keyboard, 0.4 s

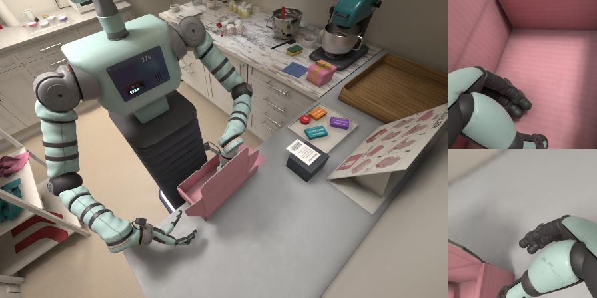R -176 699 225, 63 28 73, 55 50 -67, 71, tips 12 -2 104, 17 80 105, 4 83 105. L -74 745 417, -28 91 32, -4 -34 94, 31, tips 12 -17 105, 17 -61 105, 3 -61 105. Base. Camera 1676, -6 79 60, 100 7 0

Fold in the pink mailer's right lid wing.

R> d6 r25 s24 k10 e2 l12 x20 thumb 0 5 0 index 0 -7 0 middle 0 -7 0 L> d3 f16 w1 i1 q1
